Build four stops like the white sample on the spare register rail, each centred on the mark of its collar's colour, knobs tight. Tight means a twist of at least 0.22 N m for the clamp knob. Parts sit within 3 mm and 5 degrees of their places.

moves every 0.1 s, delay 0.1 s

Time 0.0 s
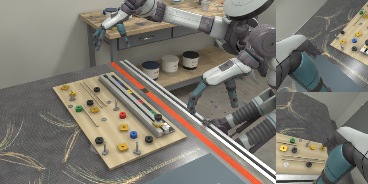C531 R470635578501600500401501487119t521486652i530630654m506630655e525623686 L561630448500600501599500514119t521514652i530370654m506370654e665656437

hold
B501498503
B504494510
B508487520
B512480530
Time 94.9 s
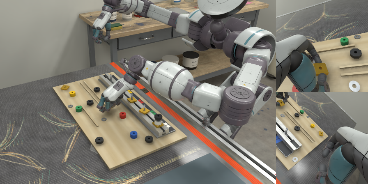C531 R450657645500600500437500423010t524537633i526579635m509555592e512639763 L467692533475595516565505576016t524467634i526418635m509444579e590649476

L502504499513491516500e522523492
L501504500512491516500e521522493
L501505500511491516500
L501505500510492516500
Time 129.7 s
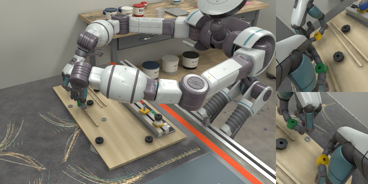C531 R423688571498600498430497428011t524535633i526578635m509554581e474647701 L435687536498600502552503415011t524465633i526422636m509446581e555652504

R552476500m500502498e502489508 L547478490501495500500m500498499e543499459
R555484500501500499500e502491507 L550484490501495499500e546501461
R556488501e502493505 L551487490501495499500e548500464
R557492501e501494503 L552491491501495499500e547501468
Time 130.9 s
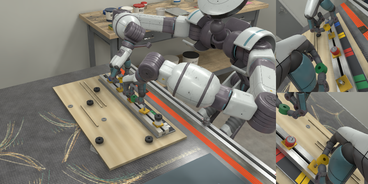C531 R479679572498600499430498428011t524535633i526579635m509556578e475641705 L497675525497600502569503428012t524465633i526422636m509444579e615650466

L526507495500498498500
L513505498500499499500
hold
hold
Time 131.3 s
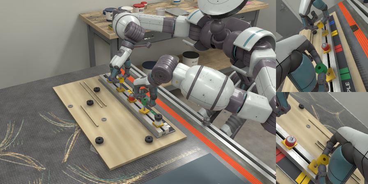C531 R478679572499600499430498428011t524535633i526579635m509556578e475641705 L507677523497600502571503430012t524465633i526422636m509444579e627651464

hold
hold
hold
R501500500
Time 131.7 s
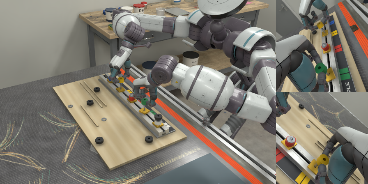C531 R478679572499600499430498428011t524535633i526579635m509556578e475641705 L507677523498600502571503430012t524465633i526422636m509444579e627651464

hold
hold
R500501499 L500498499
R500504499 L501488499
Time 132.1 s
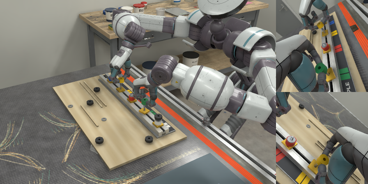C531 R479679572498600499430498428011t524535633i526579635m509556578e475641705 L507677523498600502571503430012t524465633i526422636m509444579e627651464

R499508499499500500500 L503476497
R499512500 L510467489e509485498
R500515500 L519463480e518483497
R501518500 L527466472e525486497
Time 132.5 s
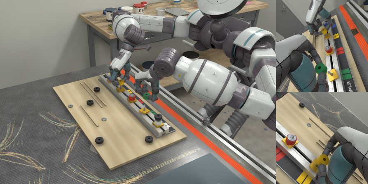C531 R478683572499600498430498428011t524535633i526579635m509556578e475642705 L510667520497600502571503430012t524465633i526422636m509444579e628648464

R501519500t500503499i501496498 L532473466e531492497
R500514500t500501500i500499500 L534480462e534494498
R500506500t500499500i500501500 L535485461e536495499
L536488461
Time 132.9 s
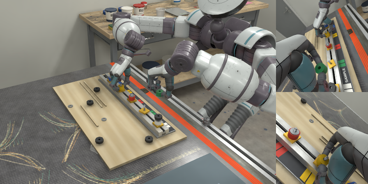C531 R478689571498600498430498428013t524535633i526580636m509556578e475645706 L525655504497600502571503430012t524465633i526422636m509444579e645643462

R500501500t500499500 L537492461
Rt500499500i500501500 L538495460
Rt500496500i499503500 L537497459
Rt500493501i499508499m500499504 L536499461
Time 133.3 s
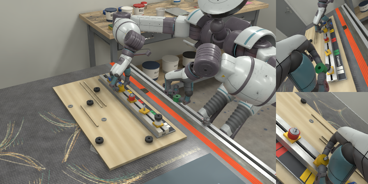C531 R478690571499600498430498428014t524533633i526581635m509556578e475645706 L539653489497600502571504430012t524465633i526422636m509444579e657644463

Rt500494500i499509499m500498509 L534502464e532497505
Rt500498500i499505500m500498509 L527505471
Rt500502500i500500501m500500508 L519507479
Rt500502500m500500505 L509506489
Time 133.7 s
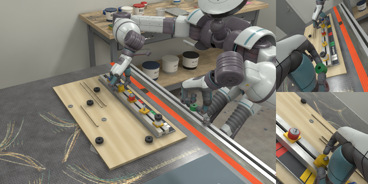C531 R479689571498600498430498428023t524527633i525589635m509554588e475645706 L551653476497600502571504430012t524465633i526422636m509444579e670643465

Rm500500504
L500500500
hold
R501498500t500498500i500502500
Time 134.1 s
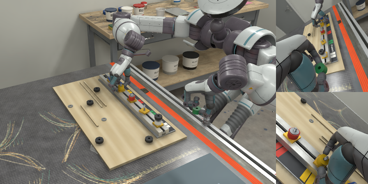C531 R478690571499600498430498428021t524529633i525587636m509554592e475645706 L553655474498600502571503430012t524465633i526422636m509444579e672643465

R501489500t500497500i500503500
R500479500
R501476498
R503479494
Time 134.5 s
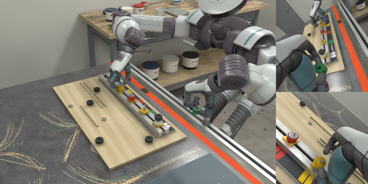C531 R478684571498600498430497428025t524527633i525590636m509554593e475644705 L553655474498600502571503430012t524465633i526422636m509444579e672643465

R509485485
R515490475
R521494464500500501500e491492457
R525496458e492490449 L500500499
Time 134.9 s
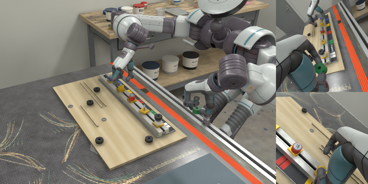C531 R483678564499600498430498428025t524526633i525590636m509554593e473641698 L553654474498600502571503430012t524465633i526422636m509444579e672643465

R527497455e494492445
R527497455e496495446
R527500456e499497446
R527502456499500501500e502497446
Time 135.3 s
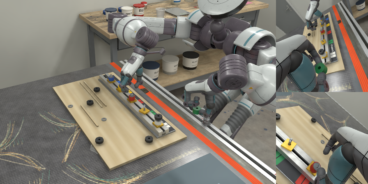C531 R494677545498600498430497429025t524526633i525590636m509554593e470638675 L553654474498600502571503430012t524465633i526422636m509444579e672644465

R526503457e504498449
R525505460e505500454
R519506468499501500500
R513508478
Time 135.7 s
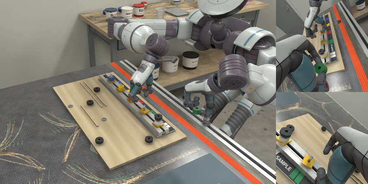C531 R505678528497600498430496429025t524526633i525590636m509554593e472637654 L553654474498600502571503430012t524465633i526422636m509444579e672644465

R507506490
R502502497
hold
hold
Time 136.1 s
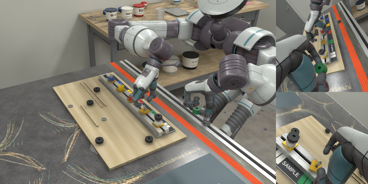C531 R507680524497600497429496429025t524526633i525590636m509554593e473638647 L553654474498600502571503430012t524465633i526422636m509444579e672644465

R499507500
R499515500
R500520500
R500520500t500502500i500498500e500508500 Lt502496499i501506498m500500499
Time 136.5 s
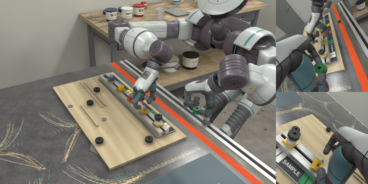C531 R507684524497600497430496429025t524526633i525590636m509554593e473640647 L553654474498600502571503430012t524465633i526422636m509444579e672644465

R500518500t500505500i500494500
R500515500
R500509500i501494500
R500503500t500502500i501494500
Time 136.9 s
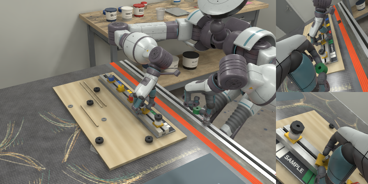C531 R507691524497600497430496429018t524531633i525585636m509554593e473644647 L553654474498600502571503430012t526465634i527422636m509444578e672644465

Rt500498500i501494500
Rt500499500i500499499
Rt500502499i500498498m500500497
R500500500500501500500t501504499m500499496
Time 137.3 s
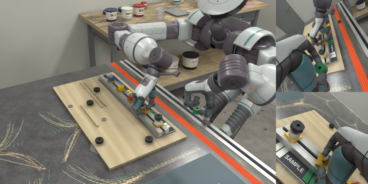C531 R507692524497600497430496429017t524530633i526582635m509554592e473644647 L553654474498600502571503430012t526465634i527422636m509444578e672644465

R500500500500507501500i501497499m500500496
R500500500500513501500t501504499i501494499m500500496
R501500499500516500500t500504499i501494498m500500496
R500500499500516500500m500500496e505496482
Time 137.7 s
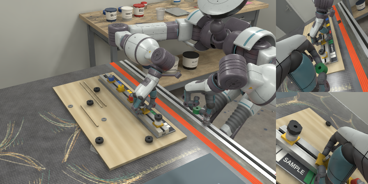C531 R507692524496600497421495438015t525532633i526582636m509554587e474644644 L553654474498600502571503430012t526465634i527422636m509444578e672644465

R500500499500511500500m500500496
hold
Rm500500496 Lt499496498
hold
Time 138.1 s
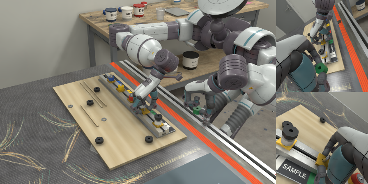C531 R507691524496600498414496449015t525532633i526582635m509554582e475643640 L553654474498600502571503430012t526465634i527422636m509444578e672644465

R500500500
Rm500502499
R500500500500501500500
hold
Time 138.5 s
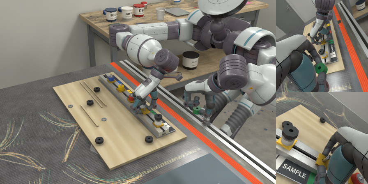C531 R507691524496600498414495449015t525532633i526582635m509555579e475643640 L553654474498600502571503430012t525465633i527422636m509444578e672644465

R500501500t500503499i501495499
Rt500501500i500498500
Rt500499500i500501500m500499500
hold
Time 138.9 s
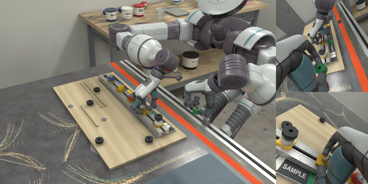C531 R507691524496600498414496449017t524532634i526583636m509556579e475643639 L553654474498600502571503430012t525465633i527422636m509444578e672644465

Rt500499500
Rt500498500i500501499
Rt500496501i499503500
Rt500493501i499507499m500500504
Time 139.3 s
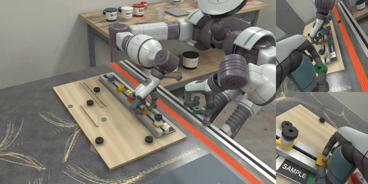C531 R507691524496600498414496449019t524530633i526585635m509555579e475643639 L553654474498600502571503430012t525465633i527422636m509444578e672644465

Ri499505500m500500507
Rt500495500m500499509
Rm500500507
Rm500500506
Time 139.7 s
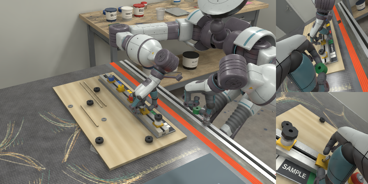C531 R507691524496600498414496449027t524524633i525590635m509554589e475643639 L553654474498600502571503430012t525465633i527422636m509444578e672644465

Rt500499500
Rt500500501
Rt500501500m499500501
R500498500 L499499500
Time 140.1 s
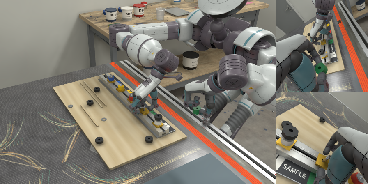C531 R507691524496600498414496449027t524524633i525590635m509554592e475643639 L553654474498600502571503430012t525465633i527422636m509444578e672644465

R500488500t500501500i500499500m500500501 L496494503
R499476500t500501500i500498500 L492489509
R498471501t500505500i501496500 L483490520
R494475502500498500500t500505500e499484505 L473494530e475496496
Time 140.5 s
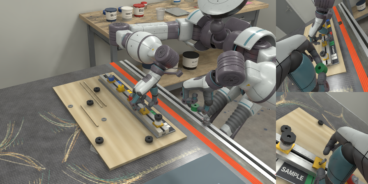C531 R507685524496600498414495449025t524526633i525588635m509554593e475641639 L551652476498600502571503430012t525465633i527422636m509444578e670644465

R481483504500494500500i500498500 L464498537e468498495
R467490508500489500500t500499500i500498500 L461501541e465498496
R455496511500485500500t500501499i500496498m500500497 L460506543e462499497
R448498513500483500500t500501500i500500499m499500500 L460508543e462500498
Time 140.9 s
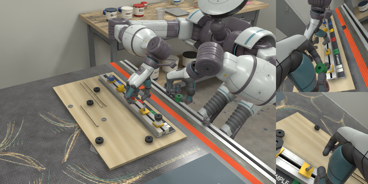C531 R498678526496600498420495440020t524529633i525585635m509554593e473637646 L536651492498600502571502430012t525465633i527422636m509444578e657643463

R446501514500482499500t500501500i500500499m500500501 L461512542e461503499
R445501514499481499500t500501500i500502501 L462515540e464506500
R444502514499481500500t500501500 L464521539e464506502
R444503514499481500500 L466526537e466507503
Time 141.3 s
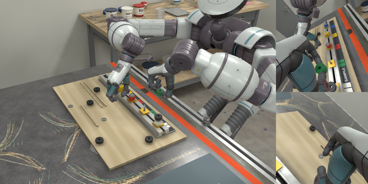C531 R476679531497600498439497421018t524531633i526584635m509554593e471640664 L520657509499600502571502430012t525465633i527422636m509444578e640643462

R445505513499481499500 L470532532
R445507513499482499500 L476539526
R445507512499482500500 L484538515
R446510513499482500500 L493531507
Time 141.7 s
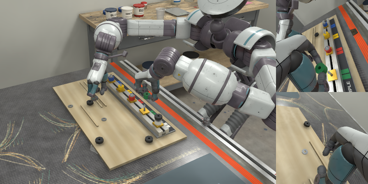C531 R450681537499600497465497406017t524532633i526585635m509554593e470645676 L507672522499600501571502430012t525465633i527422636m509444578e626649464

R447511513499482500500 L498518502
R448514513500482500500
R450519512500483500500
R455525511500485500500
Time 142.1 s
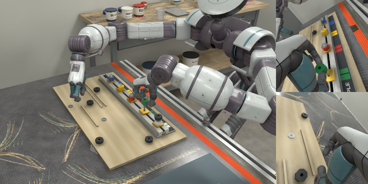C531 R431685541501600496488496401017t524532633i526585635m509554593e470650675 L507677523498600502571503430012t525465633i527422636m509444578e626652464

R468526507500489501500e501511486
R482524504500494501500e500508491
R493514501 L501499500501500501500e503497499
R498506501 Le504497499
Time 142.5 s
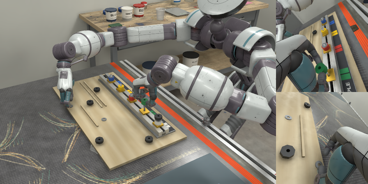C531 R419696544501600496501496400017t524532633i526585635m509554593e471656669 L507677523498600502571503430012t525465633i527422636m509444578e626652464

R500499500500500501500
hold
L500501500
hold
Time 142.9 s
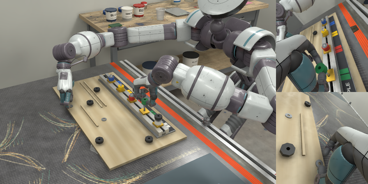C531 R419696544500600496502496400017t524532633i526585635m509554593e471656669 L507677523497600502571504430012t525465633i527422636m509444578e627651464

L500501499
hold
hold
hold
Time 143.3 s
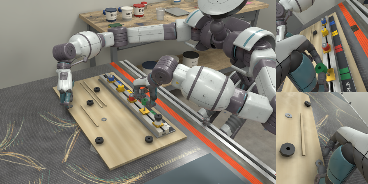C531 R419696544500600496502496400017t524532633i526585635m509554593e471656669 L507677523497600503571504430012t525465633i527422636m509444578e627651464

L500505500
L500509500
L500512500
L499513500
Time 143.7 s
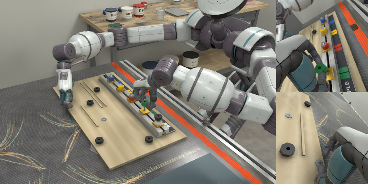C531 R419696544500600496501496400017t524532633i526585635m509554593e471656669 L507679523497600502571504430012t525465633i527422636m509444578e628652464

L499516500
L499517500
L499512499
L498504498
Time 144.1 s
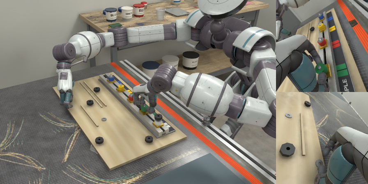C531 R419696544500600496501496400017t524532633i526585635m509554593e471656669 L506686523497600503571504430012t525465633i527422636m509444578e628655464

L498500499
hold
L502500501
R500501500 L505500503
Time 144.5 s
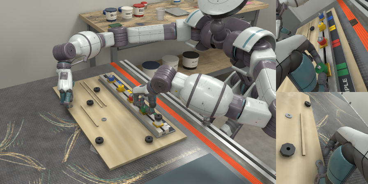C531 R419696544500600496501496400017t524532633i526585635m509554593e471656669 L506686522497600503571504430012t525465633i527422636m509444578e628656464

L505500503
L502500501
L499501499
L497503499t501497499i501505497
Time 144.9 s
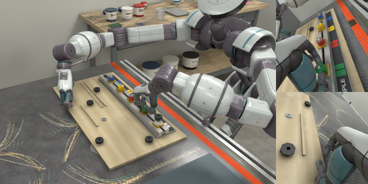C531 R419696544500600496501496400017t524532633i526585635m509554593e471656669 L507686523497600502571504430012t524465633i527422636m509444578e629656464

L498503499t500499500i500502499
L499502499t499500500i500499500
Lt500501500
Li500499500
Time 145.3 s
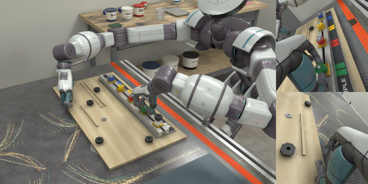C531 R419696544500600496501496400017t524532633i526585635m509554593e471656669 L507687523497600503571504430013t524465633i526420636m509444578e629656464

L500501500t500502500
Lt500504501i500497500
Lt500507500i499492499m500501504
Lt500505500i499492499m500502508
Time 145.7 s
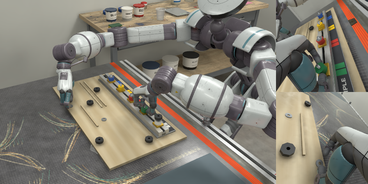C531 R419696544500600496501496400017t524532633i526585635m509554593e471656669 L507687523497600503571504430020t524470634i526416636m509445579e629656464

Lt500502499i499496499m500501510
L500495500t500499500m500500508
L500484500t500498500i500501500m500500506e496490500
L497476500500499500500t500497500i500503500m500500504
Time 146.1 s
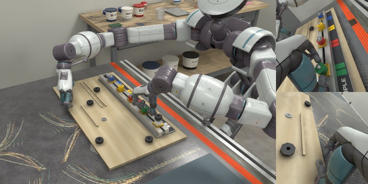C531 R419696544500600496501496400017t524532633i526585635m509554593e471656669 L507686523497600503571504430023t524472633i525412635m509446590e629656464

L493477500t500498500i500501500
L483484499500497500500t500500499
L469491497500495500500t500501500i500501500
L456498495500493500500t500499499i500503499m500500499e466495507
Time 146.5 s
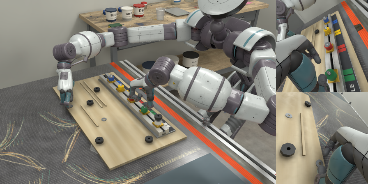C531 R419696544500600496501496400017t524532633i526585635m509554593e471656669 L502677522497600503574504432020t524470633i525414635m509446593e625652464

L449503495500492500500t500496499i501505499m500501496
L446507495499491500500t500499500i500500501m500500501
L446512496499490501500t500500501
L448518496499491501500e464503514
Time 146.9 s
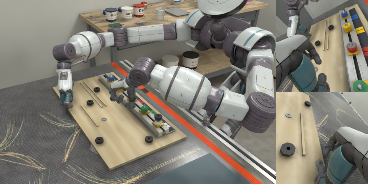C531 R419696544500600496501496400017t524532633i526585635m509554593e471656669 L480679520498600503581503441017t524468633i526416635m509446592e608651468

L453526496500492501500i500499500e470506513
L463530496499494502500
L478531497499496502500
L490522499
